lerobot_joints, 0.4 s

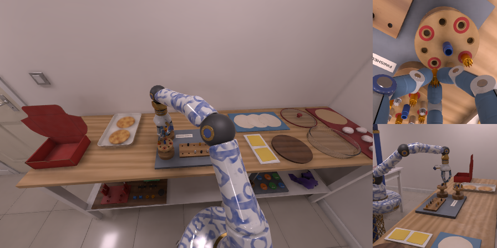R joints -23 44 32 61 -22 80 -52, 507 362 164, 1 1 -100, -22 98 1, 7, tips 0 -12 146, 10 5 146, -10 6 146. Torso joints 513. Base. Camera 23 164 685, 74 11 -66, 15 -99 0
{"j1.pos": -22.6, "j2.pos": 44.0, "j3.pos": 32.3, "j4.pos": 60.9, "j5.pos": -22.1, "j6.pos": 79.8, "j7.pos": -51.9, "grip.pos": 5, "thumb_x.pos": 0.0, "thumb_y.pos": -11.7, "thumb_z.pos": 145.8, "index_x.pos": 10.3, "index_y.pos": 5.4, "index_z.pos": 146.1, "middle_x.pos": -10.2, "middle_y.pos": 5.8, "middle_z.pos": 146.1, "t1.pos": 513.1, "forward.pos": 0.0, "left.pos": 0.0, "turn_left.pos": 0.0}

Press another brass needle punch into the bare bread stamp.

{"j1.pos": -22.1, "j2.pos": 44.6, "j3.pos": 31.9, "j4.pos": 64.1, "j5.pos": -22.4, "j6.pos": 76.2, "j7.pos": -51.6, "grip.pos": 10, "thumb_x.pos": 0.0, "thumb_y.pos": 9.4, "thumb_z.pos": 132.8, "index_x.pos": -16.8, "index_y.pos": -9.6, "index_z.pos": 125.1, "middle_x.pos": 15.8, "middle_y.pos": -9.3, "middle_z.pos": 125.0, "t1.pos": 513.1, "forward.pos": -0.1, "left.pos": -0.1, "turn_left.pos": 0.0}
